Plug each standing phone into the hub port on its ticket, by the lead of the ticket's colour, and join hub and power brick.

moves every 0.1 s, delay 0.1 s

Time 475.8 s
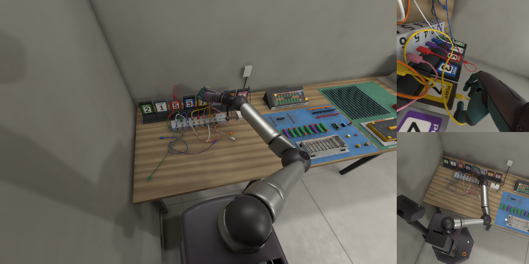C552 R508645434471531590404485475016t518524606i517566608m507543574r490540566l479539559e595638319

R512495477491488496500t500501500
R512499481489485494500t499501500
R512501486487483493500t499501500
R511503487486482492500t499501500
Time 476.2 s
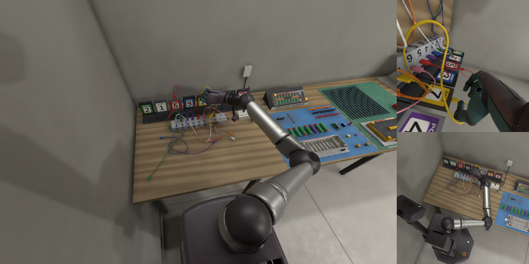C552 R512645427462541583408487464014t518526606i517566608m507543574r490540566l479539559e598633319

R512504487486482491500
R512505487486481490500
R512505486486481490500
R512505486487481489500
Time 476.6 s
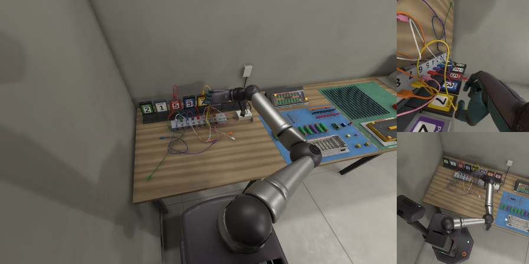C552 R515647423453554569414488450013t517527606i517566608m507543574r490540566l479539559e596628322

R513506485487481488500
R513506485488481488500
R513507484489481487500
R513508484489481487500
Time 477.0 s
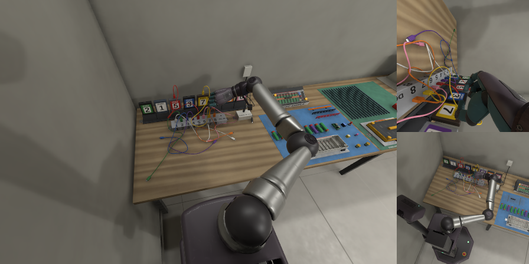C552 R518649418448569550424490435013t517527606i517566608m507543574r490540566l479539559e591620329

R513508483490481486500
R513508483490481485500
R513508483491481485500
R513508483492481484500e476488517
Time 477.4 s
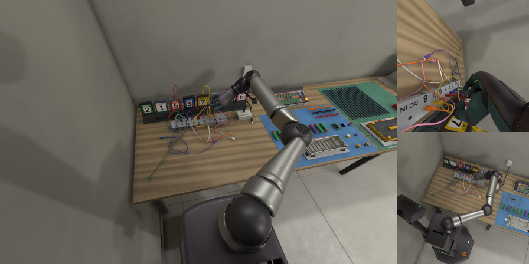C552 R523653411451582528440491421013t517527606i517566608m507543574r490540566l479539559e583613336

R512509483493481484500e477490515
R512510483494481484500e478492515
R512510483494481483500
R512510483495481483500
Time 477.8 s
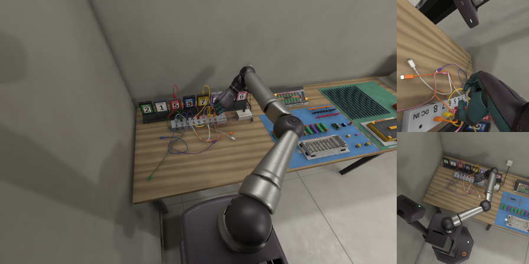C552 R527656406459590514454493412013t517527606i517566608m507543574r490540566l479539559e578610340

R512511483496481483500
R511511483497481483500e484484508
R511511483497481483500e484479506
R510511484498481483500e484476505
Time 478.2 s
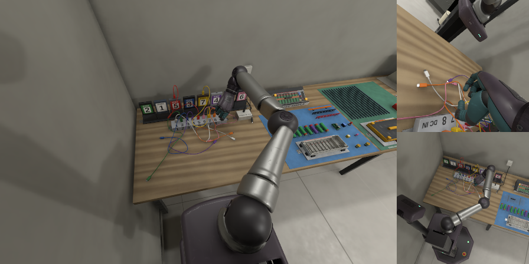C552 R531660401474597503472495404013t517527606i517566608m507543574r490540566l479539559e573607343

R510511485499481483500e484475504
R510512485500481483500e484475504
R510512485501481483500e484474503
R509512486502482483500
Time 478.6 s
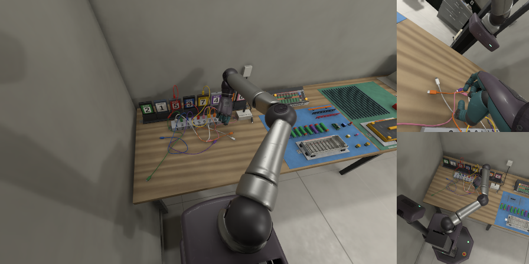C552 R536664395495600498494497400013t517527606i517566608m507543574r490540566l479539559e568598344

R508512487502482483500
R508513488503481483500
R507513489504481483500
R507513490505481484500e487484501
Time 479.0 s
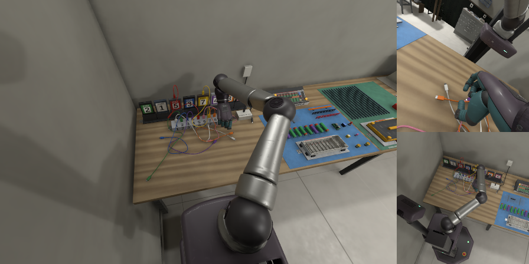C552 R539669392513599501514499401013t517527606i517566608m507543574r490540566l479539559e564592345

R506512492505483485500e484482501
R505511493504485487500e485485501
R504508494504488490500e488490502
R503506496503492493500
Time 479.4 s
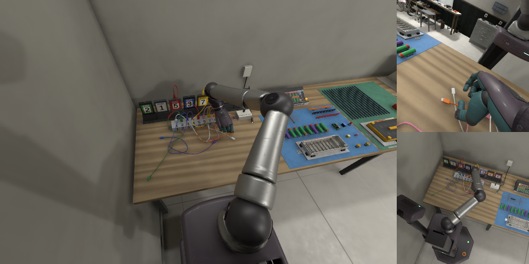C552 R541672390528596509532500405013t517527606i517566608m507543574r490540566l479539559e560587345

R502503497502495496500
hold
hold
hold
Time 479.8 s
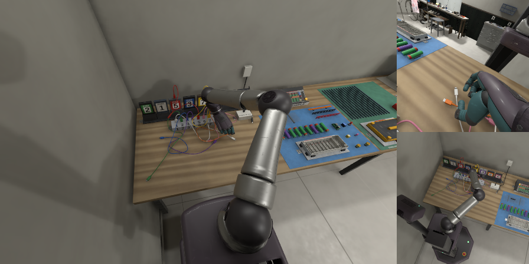C552 R542674389532594513537500407013t517527606i517566608m507543574r490540566l479539559e560587345

R503505501500501500500
R506511504500502500500
R510520508500503500500
R513527510500503500500
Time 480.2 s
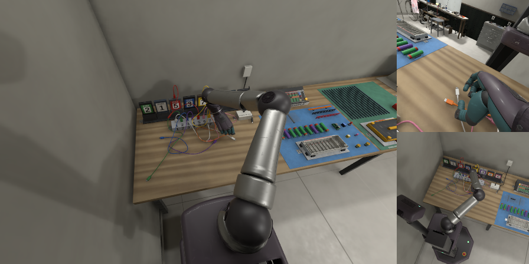C552 R543676390532594512536500407013t517527606i517566608m507543574r490540566l479539559e560588346

R514531511500503500500
R513530509500503500500
R509526506
R505520503
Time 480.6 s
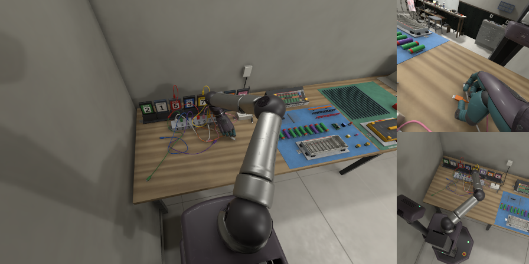C552 R548686393533594511533499405013t517527606i517566608m507543574r490540566l479539559e559596348

R500514502
R497508502
R495504503
R495504504
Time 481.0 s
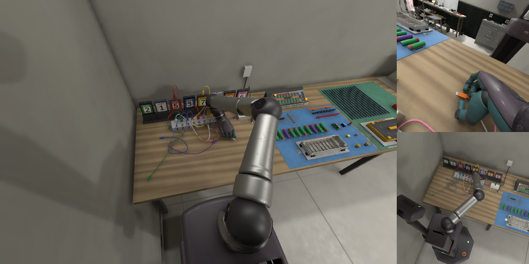C552 R548689394533594510532499405013t517527606i518567608m507543574r490540566l479539559e558598349

R495504503
R497504502501500501500
hold
hold
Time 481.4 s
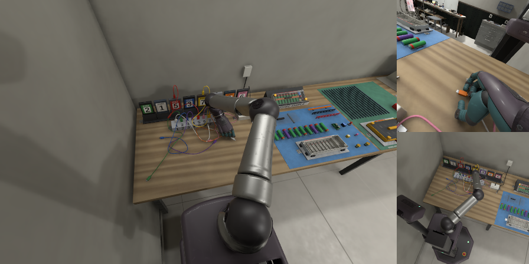C552 R547689395533594510532499405014t517527606i518568608m507543574r490540566l479539559e556599350

Ri499497500
hold
R498503499i499496500
R498502499i499497501
R498500499
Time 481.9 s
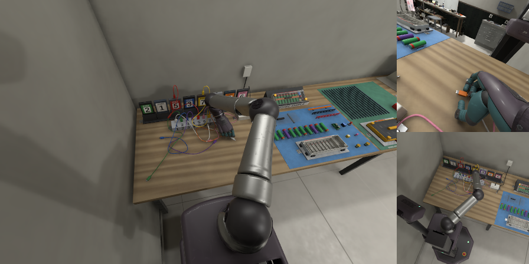C552 R547689396533594510533499405013t517527606i517566607m507543574r490540566l479539559e556599350

R498499500
R498497502i499501500e501503500
R497498504i500502499
R496500505
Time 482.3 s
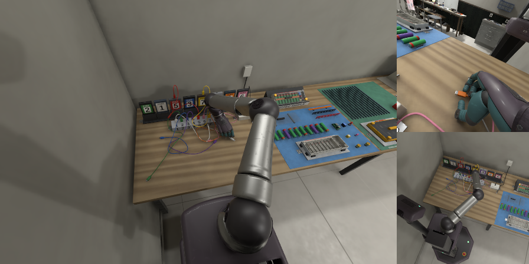C552 R546689396533594511532500405012t517527606i517565608m507543574r490540566l479539559e556599350

R496501505
R497502504
R498501502
hold
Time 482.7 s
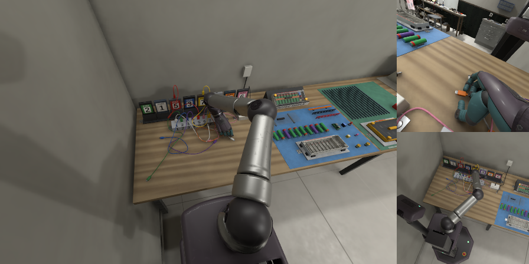C552 R545689397532594511532500405013t517527606i517566607m507543574r490540566l479539559e555601350

hold
hold
R501500498500493500500
R501499497500487500500t501501501
R502499495500481500500
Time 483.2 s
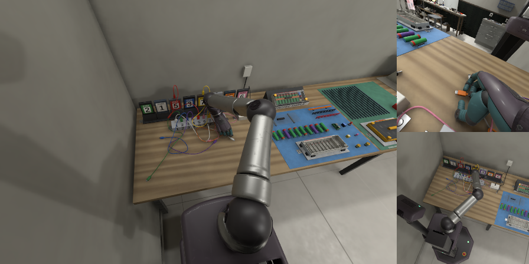C552 R545689398532594511533500406013t517527606i517566607m507543574r490540566l479539559e555601351

R502500495500480500500
R502500496500484500500
R501500497t499500500
hold
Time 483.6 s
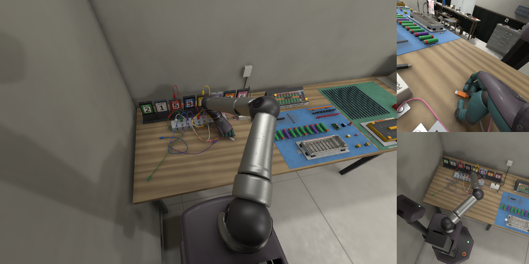C552 R545689397530594517551500414012t518528607i517566607m507543574r490540566l479539559e556596349

hold
hold
hold
Rt499505500i500495500
hold
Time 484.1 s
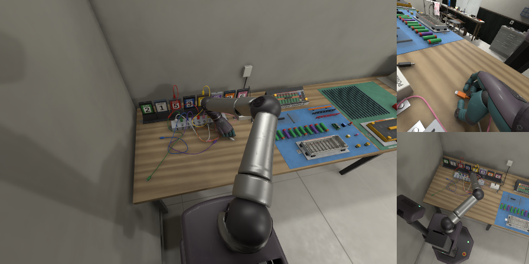C552 R545689397529594518554500416012t518528607i517566607m507543574r490540566l479539559e556595349

Ri501495500
Rt500502500i501495500
Ri501495500
Rt500502500i500495500
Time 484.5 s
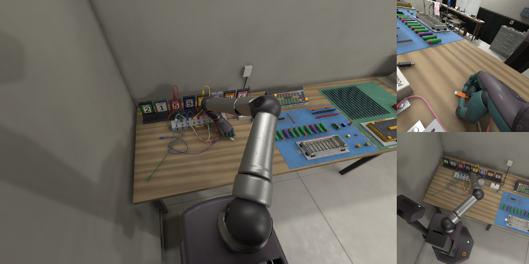C552 R545689397529594518554500416003t518533607i519559608m507543574r490540566l479539559e556595349

Rt500499500i500499500
R500501499t500507496i501493496m500500499r500500499l500500499
R500502499t502515491i503486490m500500497r500500497l500500497
R500502500t503521487i505481486l501500497
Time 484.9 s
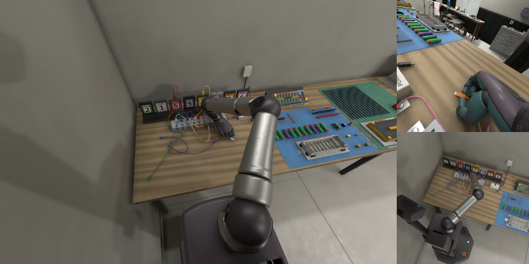C552 R545690397529594518554500416002t518534606i518557608m507543573r490540565l479539559e556595349

R500502500t502518489i504483488m500500497r500500497
Rt502520488i504481487m500500497r500500497l501501498
R500502499m500500497l501501498
R500503499t501519488m500500497r500500497l500500498
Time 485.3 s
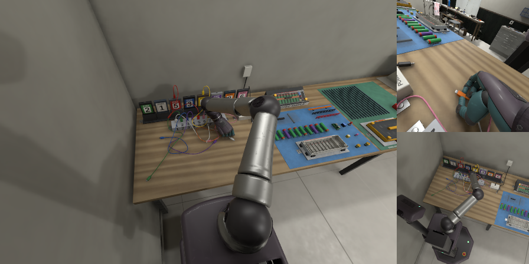C552 R545690397529594518554500416000t519535606i519557607m507544569r490540562l479540555e556596349

Rm500500497l500500498
Rm500500497r500501497l500500498
hold
Rm500501498r500501498l500501498
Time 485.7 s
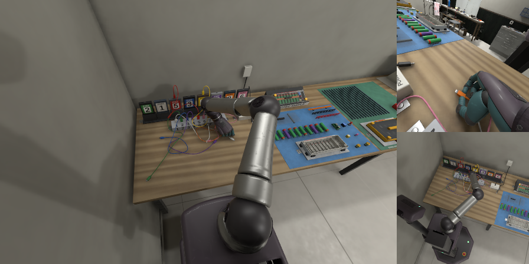C552 R545690397529594518554500416000t519535605i519557607m507544565r490541558l479540553e556596349

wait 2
Rt501518489m500501499r499501499l500501499
R500499499
hold
R500495499r500502499
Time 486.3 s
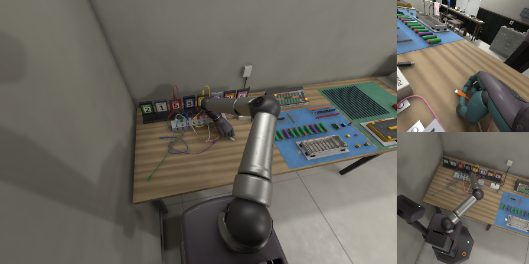C552 R545690397529594518554499416001t519536605i519557607m507545563r490542556l478542551e556596349

R500489499501501501500
R500483499502504503500t501516490i504483488
R500477499504507505500t500512493i503486491m500500499
R499475499506510507500t499507496i502490494m500500498r500501499l500501499
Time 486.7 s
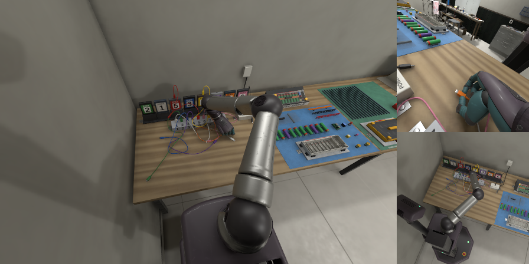C552 R545686396527594519552502414001t519536605i519557607m507545563r490543556l478542551e557593348

R499474500508513510500t499506497i502492495m500500499r500500499
R498475499509516512500
R498475500509517514500i502491495m500500501l500499501e526486484
R498476499510518515500e528488483
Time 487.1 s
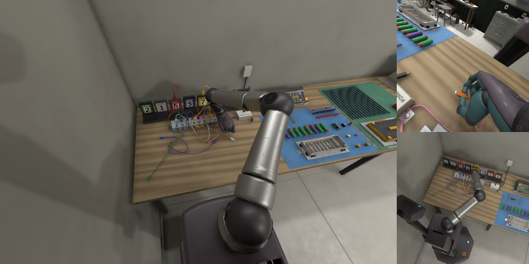C552 R544679397521595523539514409001t517535605i519557607m507545562r490543555l478543550e562588345

R497476500510518515500
R498476500510517516500
R497475500510517516500
R497474500510516517500
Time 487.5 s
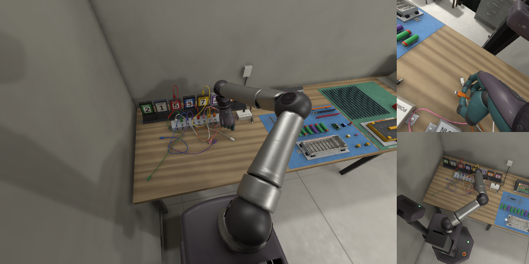C552 R543671397510594532516530406001t517535605i520557607m507545562r490543555l477542551e572582337

R497473501510516517500
R498472501509515518500
R498471502509515519500
R497469504509515519500e527497475
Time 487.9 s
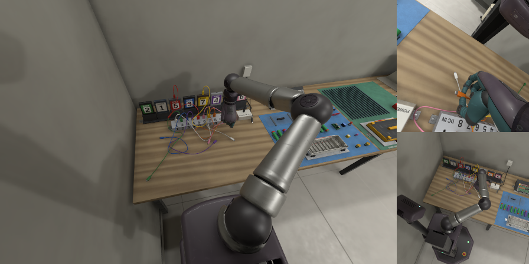C552 R541663398500592540496540408001t517535605i520557607m507545562r490543555l477542551e578579331

R497467506509514519500
R497465508508514519500
R497463511508514520500
R497461515507514520500
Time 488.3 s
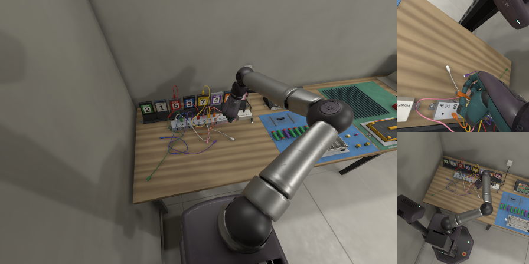C552 R540653401489586549473545415001t517535605i520557607m507545562r490543555l477542551e586578323

R497460519506514521500
R498461523506514521500
R498464526506514521500
R499468529507514520500
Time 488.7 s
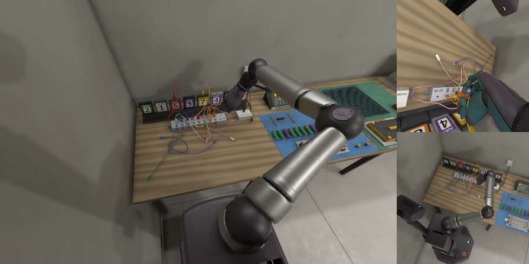C552 R539641408479579557451542424001t517535605i520557607m507545562r490543555l477542551e591579319

R500473531507514520500t502506497i501491494r500500501l501500500
R501479531508514520500
R502486531508514519500
R502491531509515519500e512528500
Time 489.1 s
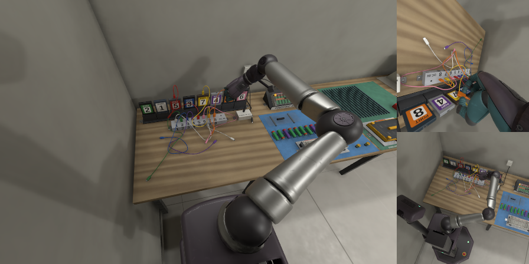C552 R539632419472567568430534437001t518535605i519557607m507545562r490543556l478542551e594585318

R502496530509515518500t501507497i501490494
R502500529510516518500i501491495
R503504528510516517500t501506497
R503506528510517517500t501509496i502489493
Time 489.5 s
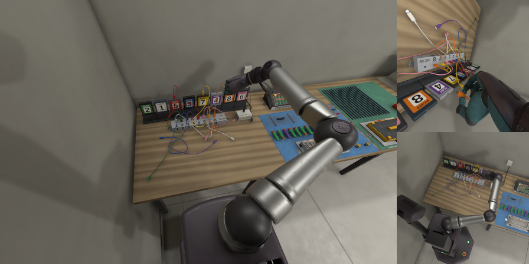C552 R540631428472556578417525451001t518535605i519557607m507545562r490543556l478542551e597592318

R503508528510517516500t502511495i503487492
R504510527510516514500t501510495i502488492
R505512526509515512500t501511495i503488492
R507515524507512510500t501513493i502486490
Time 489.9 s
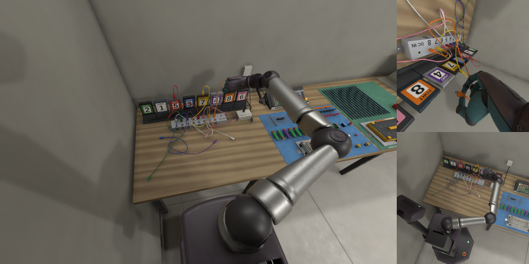C552 R541633437478543587406515469001t518535605i522556607m507545562r490543556l478542551e600602317

R509518523505509507500t502509496i500489493r500500499
R510520521t502506498i502492495
R510520518502503502500
R508517514t501507497
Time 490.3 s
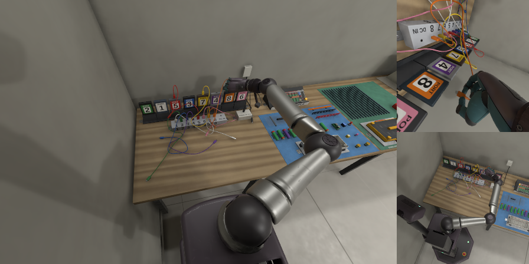C552 R545639445484537591403509479002t519534606i519557607m507545562r490543555l478542550e600611319

R507513510
R504508506
hold
hold
